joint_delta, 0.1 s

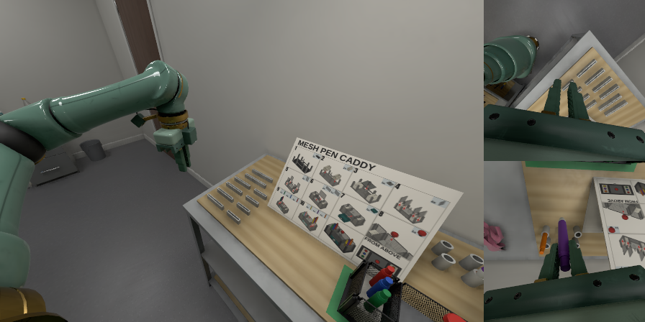R joints 124 67 -111 103 123 -98 69, 501 -389 238, 22 -2 -98, 9 100 0, 16. L joints 112 65 -87 109 149 -131 14, 431 333 279, 0 0 -100, 98 18 0, 13. Torso joints 331. Base. Camera 150 35 546, 76 33 -56, 39 -92 0

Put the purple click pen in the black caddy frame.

R563571469621521456568484 L500500500500499500500500 B500500500
